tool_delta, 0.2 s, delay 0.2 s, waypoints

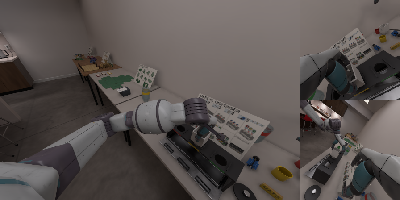R 569 319 172, -16 97 20, -58 -26 78, 60, tips 21 3 153, 21 112 154, 8 55 93. L 281 448 342, 6 100 7, -80 9 -60, 61, tips 22 -15 153, 30 -96 155, 6 -97 155. Base. Camera 683, 0 56 83, 100 0 0

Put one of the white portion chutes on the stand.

R500500501501500500501t500500500i500501500m500500499 L500494503493500500486t501480498i500513498m500507499 B500500500
